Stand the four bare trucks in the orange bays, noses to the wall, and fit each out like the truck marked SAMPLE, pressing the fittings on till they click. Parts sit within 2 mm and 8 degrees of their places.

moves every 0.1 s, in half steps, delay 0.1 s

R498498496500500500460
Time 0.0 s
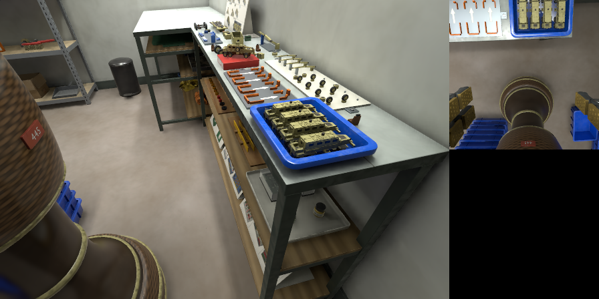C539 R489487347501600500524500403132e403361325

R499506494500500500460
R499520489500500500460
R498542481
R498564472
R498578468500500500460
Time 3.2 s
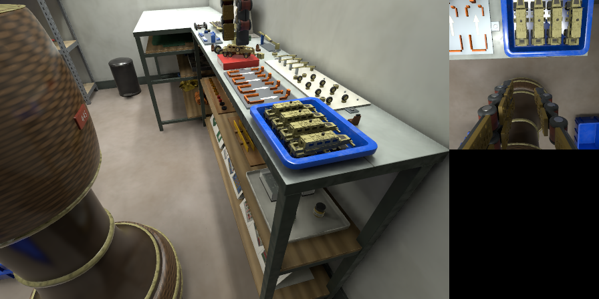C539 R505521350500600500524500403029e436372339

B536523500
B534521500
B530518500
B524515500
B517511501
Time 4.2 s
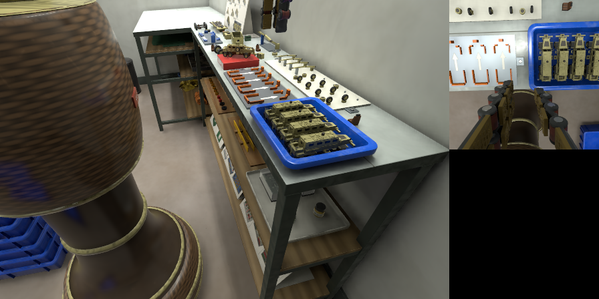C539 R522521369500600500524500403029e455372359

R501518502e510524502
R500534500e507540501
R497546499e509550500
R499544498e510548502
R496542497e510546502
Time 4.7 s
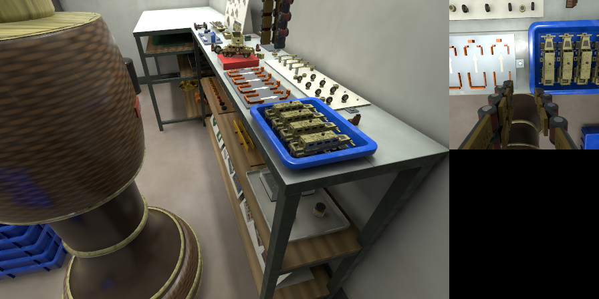C539 R523531369499600500524500403029e457381359

R499536498e505542502
R499524498e498538501
Re497522499
hold
R499496498
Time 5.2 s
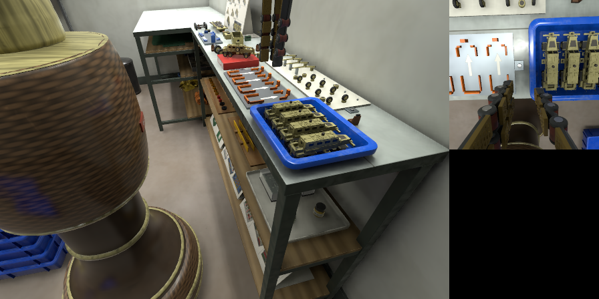C539 R523537369500600500524500403029e455388359

hold
hold
R500482496
R504468489
R515466471
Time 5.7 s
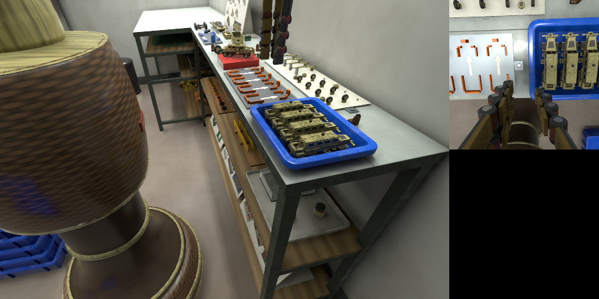C539 R523534368500600500525500403029e454386359

R526478452500502500500
R532512447499502498500
R528550451499502498500
R516572468
R507574486
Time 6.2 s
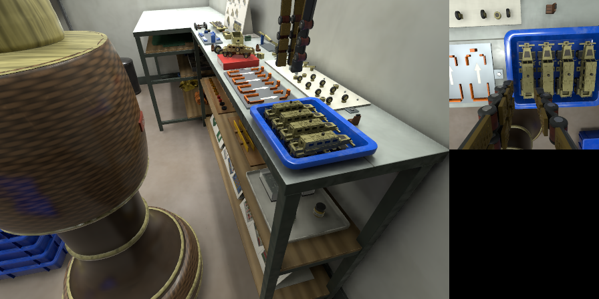C539 R530539357500600500523500403029e459390354

R498560496
R496540500
R496518500
hold
hold
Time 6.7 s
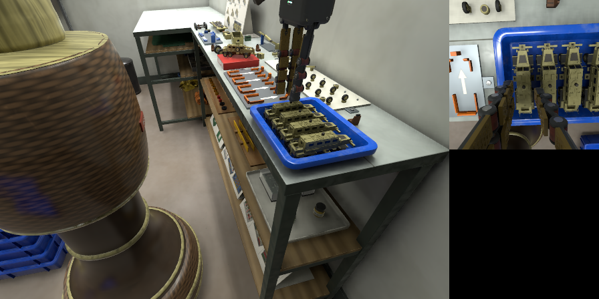C539 R531551356501600500523500403029e468397354

hold
hold
R501498502
hold
R500498500
hold
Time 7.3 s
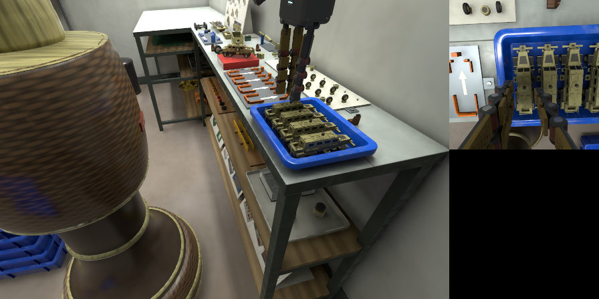C539 R531551356501600500523500403029e468397354

hold
R497514499
R496530497
R496532497
R497524499
R497512499
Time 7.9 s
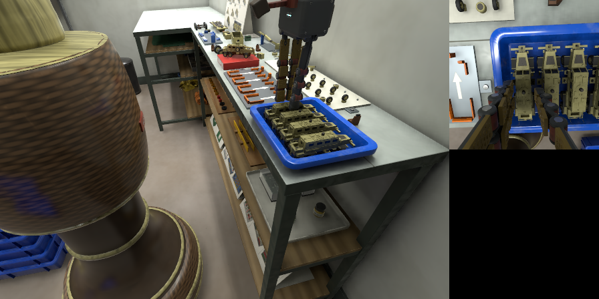C539 R531557356501600500523500403029e472401354

hold
hold
R497496499499500498488
hold
R498498501500500500500
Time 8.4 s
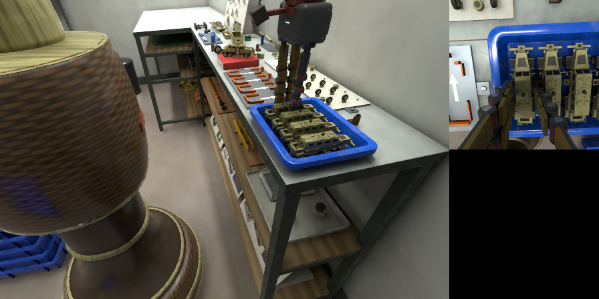C539 R531558356501600500523499403029e472401354

hold
hold
R497496499
hold
hold
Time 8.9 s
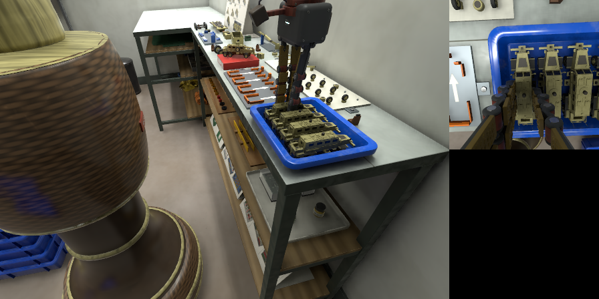C539 R531558356501600500523499403021e472401354

hold
hold
R499486498
R497472499
R498452501
R495444509
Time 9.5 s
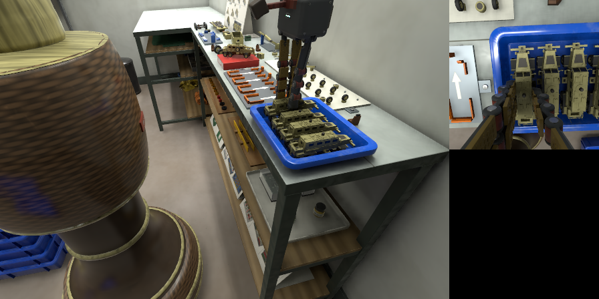C539 R531553356501600500523499403021e469398354

R489456536
R483478568
R479492587
R477496595
R473496597
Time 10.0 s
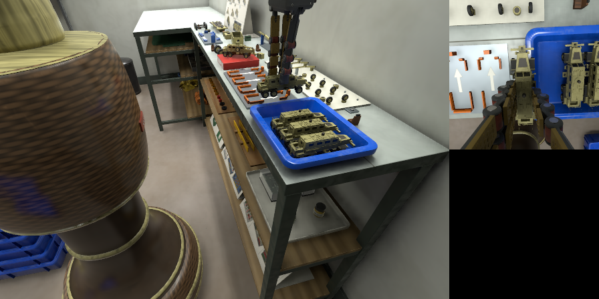C539 R526547374501600499523499403021e463394363

R473496597
R473496597
R474498599
R476498598
R475498596
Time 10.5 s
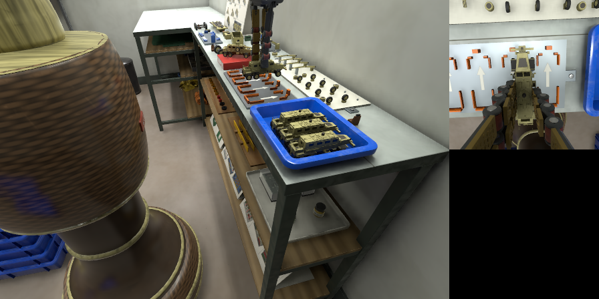C539 R519547402501600499523499403021e460395377

R475496596
R475498596
R476502593
R477510586
R484516561
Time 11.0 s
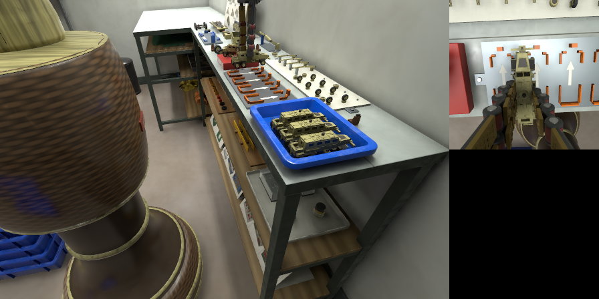C539 R513548426501600499523499403021e457397388

R491520533
R496514511
hold
hold
R499496498
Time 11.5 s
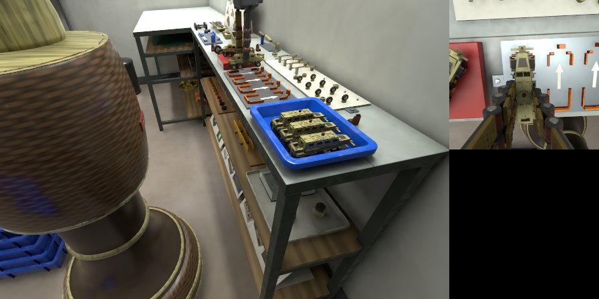C539 R511552433501600500523500403021e458400394

R500498500
R497508499
R495516498
R495516498
R497512499
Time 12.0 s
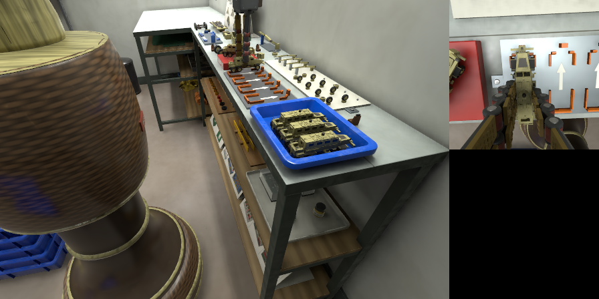C539 R511555433501600500523500403021e459402395

R499510498
R498508496
hold
hold
hold
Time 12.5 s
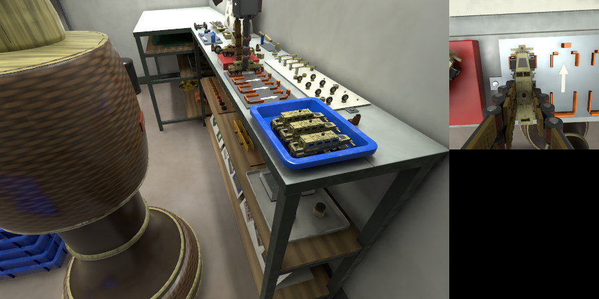C539 R511558433501600500523500403021e460403395

hold
hold
hold
R498496496
hold
hold
hold
R499496498500500500510
R499496498500500500507
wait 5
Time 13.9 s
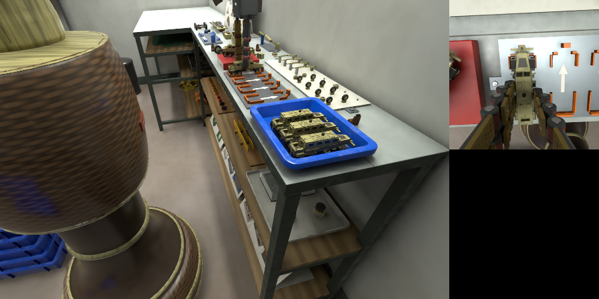C539 R511558433501600500523500403028e460403395

hold
hold
R498486496
R498474496
R498466496
R500464491
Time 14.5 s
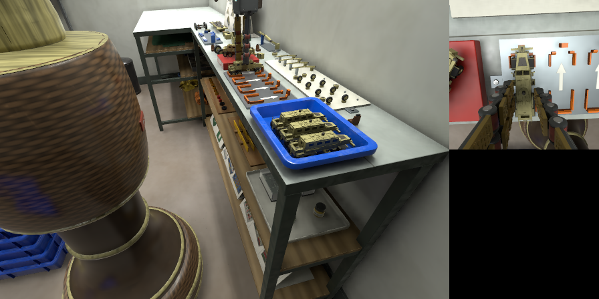C539 R511554432501600500523500403028e458401394

R508470465
R516480435
R521490415
R522496406
R523496403
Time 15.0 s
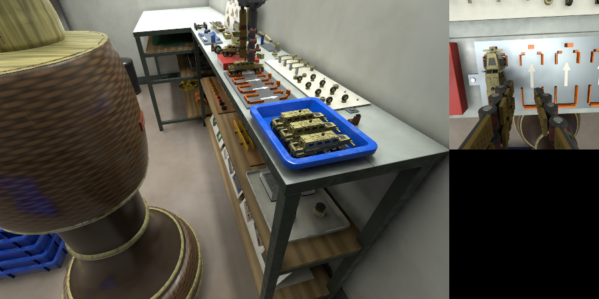C539 R515549415501600501523500403028e459397384

R522498401
R522498401
R522496401
R522496401
R524498400
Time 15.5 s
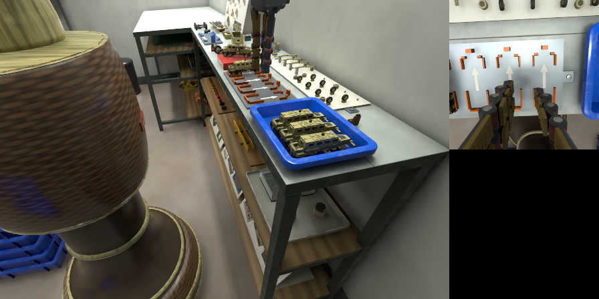C539 R522549388501600501523501403028e462395370

R524498402
R524498402
R524496402
R524496400
R523498403
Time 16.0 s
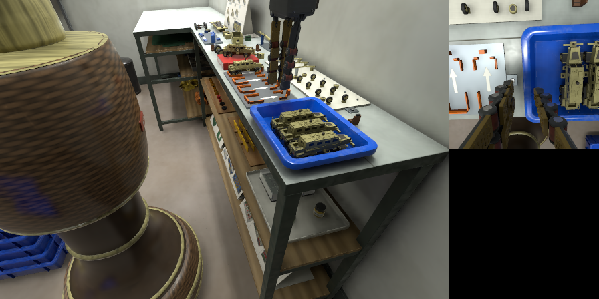C539 R529549361501600501523500403028e466396356

R520500411
R515504433
R509508458
R504506480
hold
